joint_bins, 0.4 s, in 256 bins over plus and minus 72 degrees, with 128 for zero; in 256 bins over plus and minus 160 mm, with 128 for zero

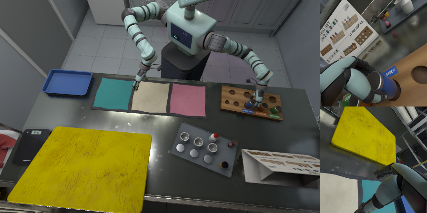R joints 117 28 -91 83 -129 86 -120, 557 63 194, 0 0 -100, 100 0 0, 81, tips 13 -10 103, 18 89 104, 3 90 105. L joints -45 33 72 118 90 -89 34, 97 652 80, 0 0 -100, -70 -72 0, 41, tips 12 -11 105, 18 -64 105, 3 -64 105. Torso joints 227. Base. Camera 906 530 1055, -33 -29 -90, -68 73 1

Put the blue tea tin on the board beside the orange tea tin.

128 128 128 128 128 128 128 255 128 128 128 128 128 128 128 128 128 128 127 128 128 128 128 128 83 128 128 128 128 128 128 128 128 128 128 128 128 128
